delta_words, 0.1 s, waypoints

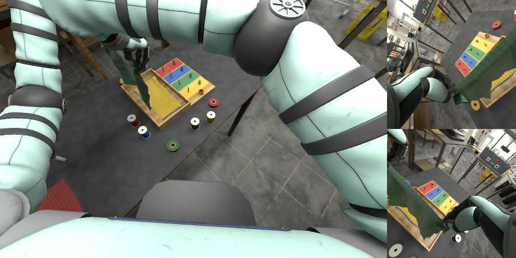R -165 287 349, -24 97 1, 65 15 74, 0, tips 13 33 105, 18 40 105, 3 38 105. L -302 289 491, -24 97 1, -66 -16 -74, 0, tips 14 -40 102, 17 -48 104, 3 -40 105. Base. Camera 583, -1 90 44, 100 1 0

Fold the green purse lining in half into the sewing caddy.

R down 22 away 3 tipaway 0t505535479i496475484m502488492 L right 1 down 17 away 3 tipaway 0t504474483i500520490m501510494 B500500500
